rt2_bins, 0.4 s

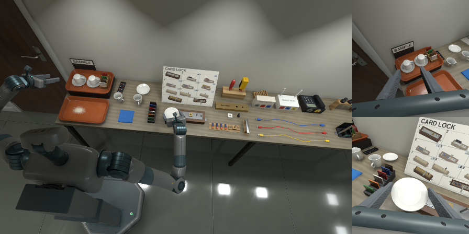R 568 -468 120, 78 24 -57, 29 -96 0, 110. L 625 327 333, 73 -22 -65, -29 -96 0, 60. Base. Camera -198 -476 1427, 49 -2 -87, 7 -100 6

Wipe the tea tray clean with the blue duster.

0 128 128 128 128 128 128 56 128 129 128 128 128 128 136 124 166 129
